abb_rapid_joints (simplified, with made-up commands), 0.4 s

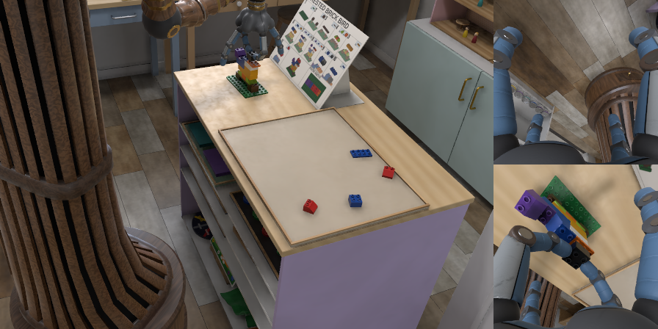R joints -40 31 56 81 -25 -99 109, 699 -203 916, 0 0 -100, -57 -82 0, 25, tips 0 -22 162, 116 0 177, 0 23 162, -116 0 177. L joints -32 24 105 69 -26 -64 85, 429 493 640, 0 0 -100, 85 -53 0, 195, tips 0 110 179, 110 0 179, 0 -110 179, -110 0 179. Torso joints 571. Base. Camera -848 -930 1787, 71 33 -62, 46 -89 5
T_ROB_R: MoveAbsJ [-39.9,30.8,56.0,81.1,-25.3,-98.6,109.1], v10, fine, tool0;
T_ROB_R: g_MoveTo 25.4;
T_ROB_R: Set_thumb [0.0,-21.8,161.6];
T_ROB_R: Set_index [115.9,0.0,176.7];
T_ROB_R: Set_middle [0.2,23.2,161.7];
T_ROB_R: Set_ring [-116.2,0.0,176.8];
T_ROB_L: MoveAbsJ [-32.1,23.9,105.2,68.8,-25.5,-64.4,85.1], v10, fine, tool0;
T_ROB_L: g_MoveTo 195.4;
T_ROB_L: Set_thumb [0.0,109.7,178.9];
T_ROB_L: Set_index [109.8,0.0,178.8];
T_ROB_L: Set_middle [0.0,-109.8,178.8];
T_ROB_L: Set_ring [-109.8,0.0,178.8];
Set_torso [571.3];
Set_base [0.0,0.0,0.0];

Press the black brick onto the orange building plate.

T_ROB_R: MoveAbsJ [-39.7,30.8,56.0,81.0,-25.2,-98.6,108.9], v10, fine, tool0;
T_ROB_R: g_MoveTo 10.7;
T_ROB_R: Set_thumb [0.0,-7.5,151.5];
T_ROB_R: Set_index [115.5,0.0,176.8];
T_ROB_R: Set_middle [0.2,1.5,145.5];
T_ROB_R: Set_ring [-115.8,0.0,176.9];
Set_base [0.0,0.1,0.0];
